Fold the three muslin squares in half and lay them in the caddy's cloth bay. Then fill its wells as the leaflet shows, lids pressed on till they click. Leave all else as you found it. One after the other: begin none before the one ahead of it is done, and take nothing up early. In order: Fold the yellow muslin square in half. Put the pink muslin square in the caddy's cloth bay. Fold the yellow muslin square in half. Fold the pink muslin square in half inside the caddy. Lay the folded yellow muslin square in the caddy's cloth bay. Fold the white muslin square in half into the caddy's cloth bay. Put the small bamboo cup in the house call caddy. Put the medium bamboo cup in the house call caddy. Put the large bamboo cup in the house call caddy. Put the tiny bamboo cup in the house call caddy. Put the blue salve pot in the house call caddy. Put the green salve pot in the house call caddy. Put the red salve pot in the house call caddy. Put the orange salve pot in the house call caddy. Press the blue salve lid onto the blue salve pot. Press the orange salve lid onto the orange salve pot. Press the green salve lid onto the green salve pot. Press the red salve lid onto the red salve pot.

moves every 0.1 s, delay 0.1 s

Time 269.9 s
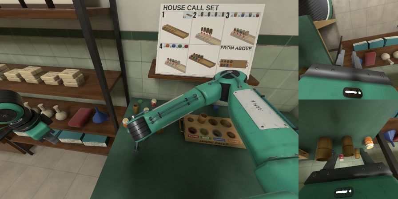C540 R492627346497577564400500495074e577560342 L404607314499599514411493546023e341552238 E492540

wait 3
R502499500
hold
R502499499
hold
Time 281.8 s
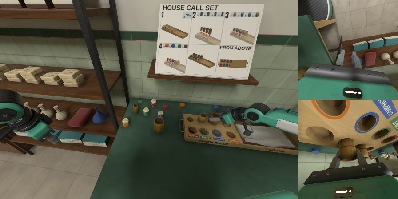C540 R598633366463576553418500443049e662561260 L404607314499599514411493546023e341552238 E492540

hold
R502494496
R506485491
R508476487
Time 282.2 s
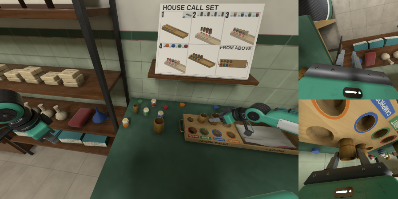C540 R598631365463576553418500443059e662561259 L404607314499599514411493546023e341552238 E492540

R509470484e504493476
R508475487e503497480
R504486493
hold
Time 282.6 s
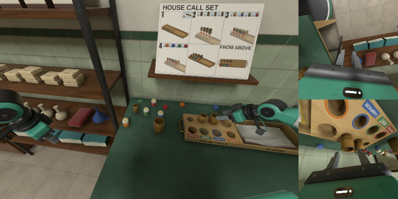C540 R602621360463576553418500443059e663558250 L404607314499599514411493546023e341552239 E492540

hold
hold
R482498495500502500506
R465496490500503500513
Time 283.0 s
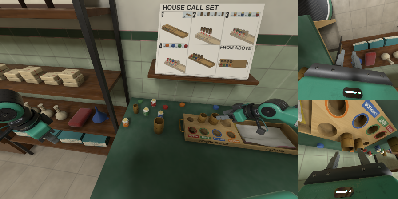C540 R601621360463576553418500443059e663558250 L404607314499599514411493546023e341552238 E492540

R456495488500503500500
R456495489500504500506
R456496489500504500500
R457496488500503501506
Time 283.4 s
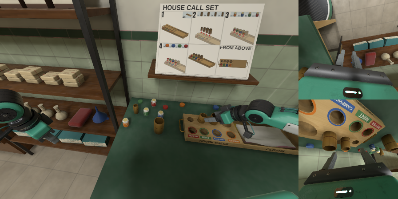C540 R583619355466577555415500448078e663560255 L404607314499599514411493546023e341552238 E492540

R458496488500503501500
R457497488500503500500
R457500491500503500500
R457503493
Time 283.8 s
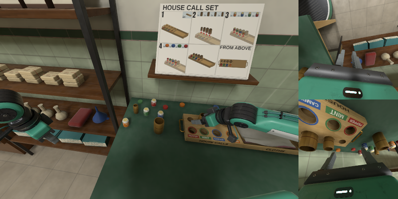C540 R565618351469576556412500452084e660563267 L404607314499599514411493546023e341552238 E492540

R458505493500502500500e482514546
R458506493500502500500e480513547
R458506493500502500500
R458506493500502500500
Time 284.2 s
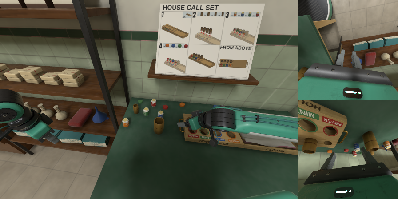C540 R548621348471576558411500455084e653569286 L404607314499599514411493546023e341552238 E492540

R458506493
R458506493500501500500
R459506493500502500500
R461505493500502501500e461517537
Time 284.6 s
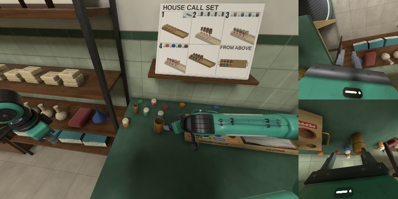C540 R530624346472576558410500457084e640578305 L404607314499599514411493546023e341552238 E492540

R475503495
hold
hold
hold
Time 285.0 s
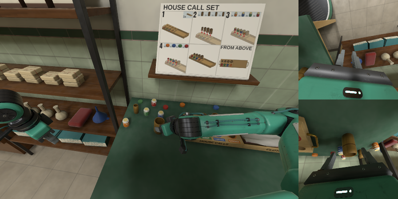C540 R522625344473576559409499458084e630582315 L404607314499599514411493546023e341552238 E492540

hold
R500500500
hold
hold
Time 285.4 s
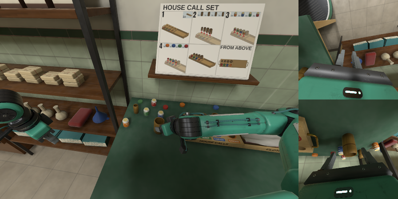C540 R521625344472576559409499458084e630582314 L404607314499599514411493546023e341552238 E492540

hold
hold
R501500499
R502500499
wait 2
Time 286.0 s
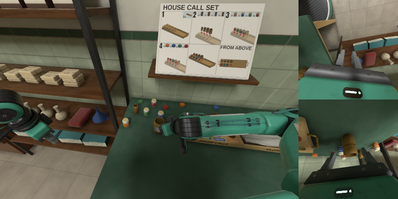C540 R522625344472576558409499458084e630583314 L404607314499599514411493546023e341552238 E492540

hold
R497503505
R494506510
R493508513
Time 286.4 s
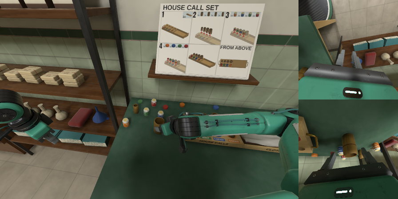C540 R521626346472576558409499458084e630583315 L404607314499599514411493546023e341552238 E492540

R493508513
R493508513
R493508513
R494508513
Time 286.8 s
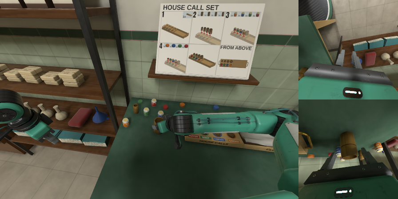C540 R518630352472576558409499458084e626585317 L404607314499599514411493546023e341552238 E492540

R494508511
R496505506
R499501502
hold
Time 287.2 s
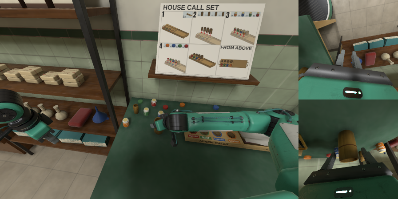C540 R515633356472576558409499458084e624587318 L404607314499599514411493546023e341552238 E492540

hold
R501499499500500500497
hold
R501499499500500500497
hold
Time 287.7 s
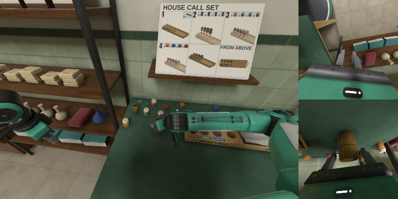C540 R515633356472576558409499458081e623587318 L404607314499599514411493546023e341552238 E492540

R501499499501500500497
Re498496502
R501500499500500500497
hold
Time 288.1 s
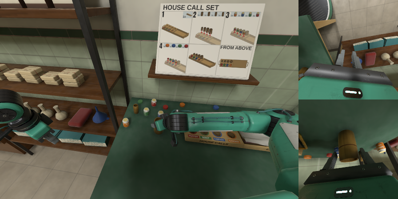C540 R516633356473576559409500458075e624586318 L404607314499599514411493546023e341552238 E492540

R500499499500500500497
hold
R500499499500500500497
hold
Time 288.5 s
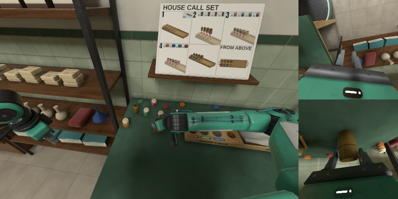C540 R515633356473576559409500458069e623586319 L404607314499599514411493546023e341552238 E492540

R501499499500500500497
hold
R501499499500500500497
hold
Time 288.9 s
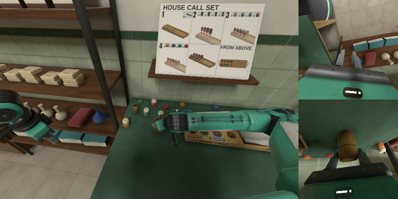C540 R515633356473576559409500458063e623586319 L404607314499599514411493546023e341552238 E492540

R501499500500500500497
hold
R501500499500500500497
hold
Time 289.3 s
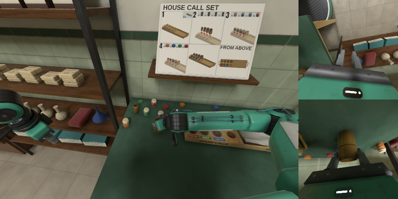C540 R516633356473576559409500458057e623586319 L404607314499599514411493546023e341552238 E492540

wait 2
R502495498
R504490497
R506487497
R508487497
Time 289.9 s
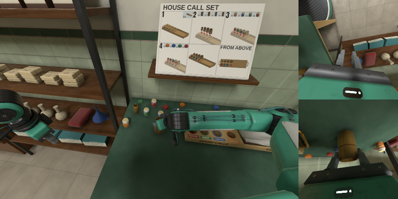C540 R516630355473576558409500458057e624585318 L404607314499599514411493546023e341552238 E492540

R517484496
R527481495
R532480495501499500500
R534482495
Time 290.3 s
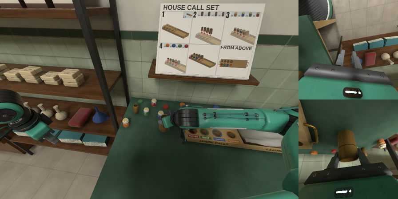C540 R525624354473576558409500458057e631581314 L404607314499599514411493546023e341552238 E492540

R539488495500498500500
R546494494
R550497493500498500500
R550498493
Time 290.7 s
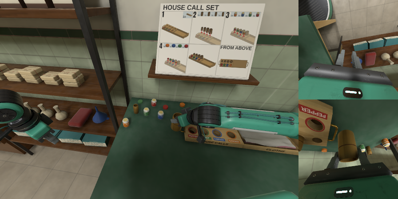C540 R542620352471576558410500456057e646574298 L404607314499599514411493546023e341552238 E492540

R549498494500499500500
R548498494500499500500
R549498494500498500500
R550498493
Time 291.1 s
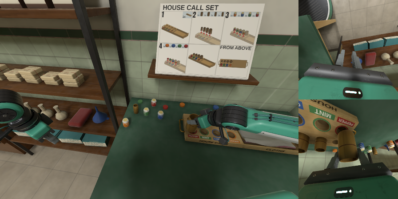C540 R562619350470576557411500454057e658566275 L404607314499599514411493546023e341552238 E492540

R550498493500499500500
R549498493500499500500
R549498494500498500500e504487455
R549498495
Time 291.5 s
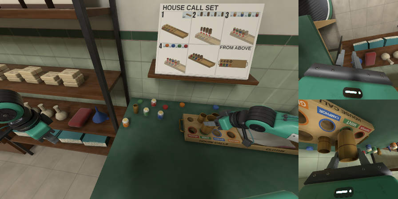C540 R583619347468576556412499452057e663558253 L404607314499599514411493546023e341552238 E492540

R546499502501498500500
R542501508500497499500
R540501512500496499500
R539501513500497499500
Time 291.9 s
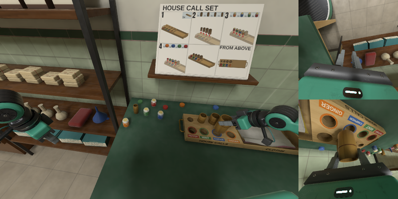C540 R602619349466576555414499448057e663554240 L404607314499599514411493546023e341552239 E492540

R530502515501497500500
R520502518500497500500
R515502521
R513503521500498499500
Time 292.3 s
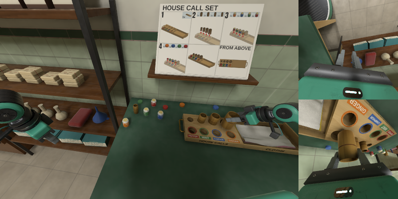C540 R613620357464576553417499444057e663555241 L404607314499599514411493546023e341552239 E492540

R509505516
R505506510
R502504504
hold
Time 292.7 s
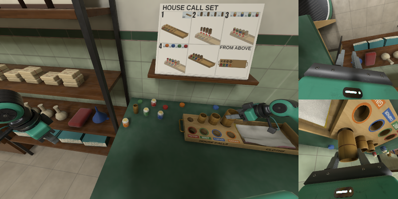C540 R617623363463576553418500443057e663557247 L404607314499599514411493546023e341552238 E492540

hold
R499498499
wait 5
R499498499
hold
hold
R499499499
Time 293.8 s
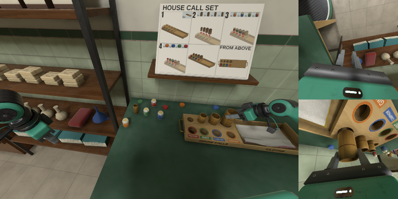C540 R616623363463576553418500443057e663557248 L404607314499599514411493546023e341552238 E492540

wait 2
R500500499
R500502498
R500506498
R500509499
